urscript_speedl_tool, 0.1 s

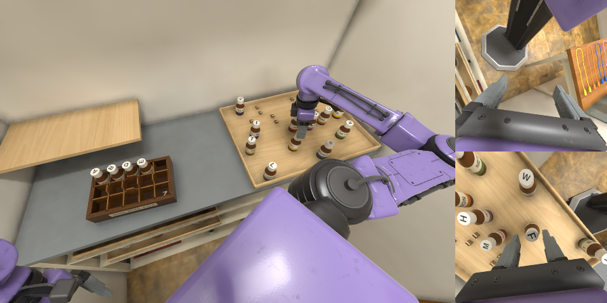R 279 518 459, 17 98 -5, -25 0 -97, 46. L -275 475 -75, 35 86 -37, -18 -32 -93, 94. Base. Head -44 55. Camera 640, 0 82 57, 100 0 0

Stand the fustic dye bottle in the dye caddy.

speedl(in_tool([-0.012, 0.008, 0.081, -0.02, -0.09, -0.01]), a=5) # right
rq_move(131) # right
speedl(in_tool([0.000, 0.000, 0.000, 0.00, 0.00, 0.00]), a=5) # left
rq_move(0) # left
set_base([0.000, 0.000, 0.00])
set_head([0.00, 0.00])
